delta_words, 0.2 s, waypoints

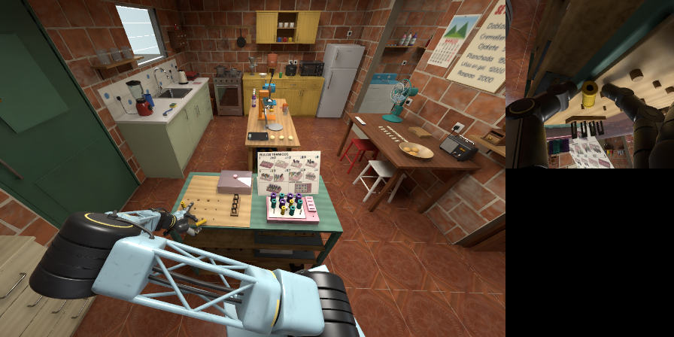R -325 880 531, 39 82 41, -51 -18 84, 35, tips 0 -30 176, 30 125 157, 0 28 178, -30 124 157. Base. Head -15 41. Camera 1766, 0 65 76, 100 0 0

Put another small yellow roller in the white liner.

R right 0 tipaway 0 close 2t500502500i500500500m500498500r500500500 B500500500
